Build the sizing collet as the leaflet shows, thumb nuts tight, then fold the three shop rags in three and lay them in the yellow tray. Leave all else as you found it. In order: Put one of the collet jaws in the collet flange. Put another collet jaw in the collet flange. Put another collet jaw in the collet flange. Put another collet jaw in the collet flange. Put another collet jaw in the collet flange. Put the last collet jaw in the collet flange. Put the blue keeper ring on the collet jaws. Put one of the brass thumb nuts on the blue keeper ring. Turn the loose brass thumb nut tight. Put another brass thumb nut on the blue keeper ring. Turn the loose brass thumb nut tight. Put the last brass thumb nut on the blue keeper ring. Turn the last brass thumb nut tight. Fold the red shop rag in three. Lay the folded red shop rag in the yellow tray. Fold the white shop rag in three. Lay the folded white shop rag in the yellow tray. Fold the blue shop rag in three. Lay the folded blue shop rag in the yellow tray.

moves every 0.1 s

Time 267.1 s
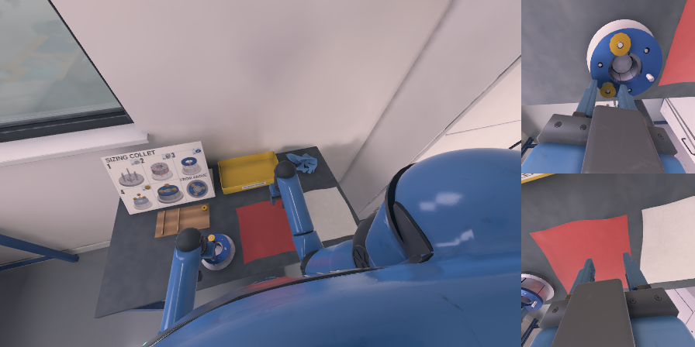C555 R521693347499600500597501524054e542654272 L447701289501600500600499509039e445654210

L500500500500452500500
L500499500500472500500
L500499500500491500500
hold
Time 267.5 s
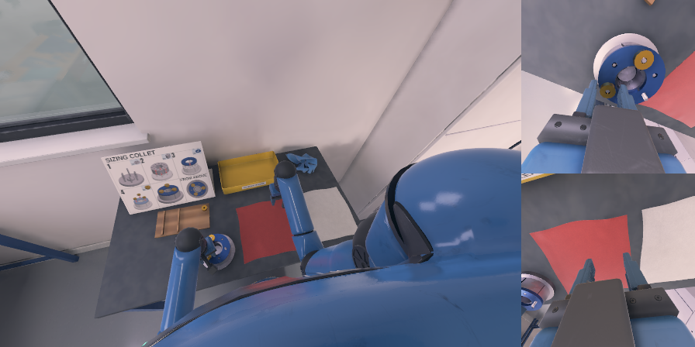C555 R521693347499600500597501524054e542654272 L447701289500600501585499552039e445654210

L501500500
hold
hold
L500500500500500500496
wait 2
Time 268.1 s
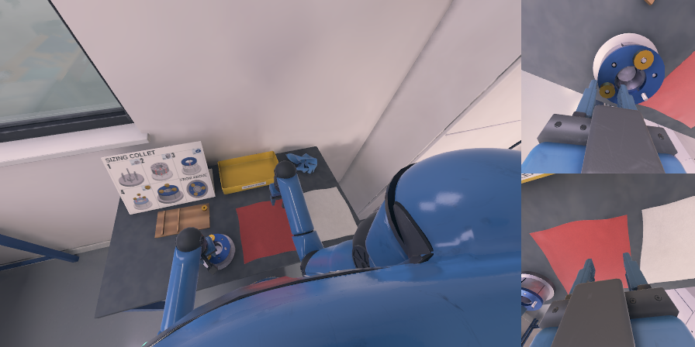C555 R521693347499600500597501524054e542654272 L447701289500600501585499552039e445654210

hold
L500499499500500500496
hold
L500500500500500500496
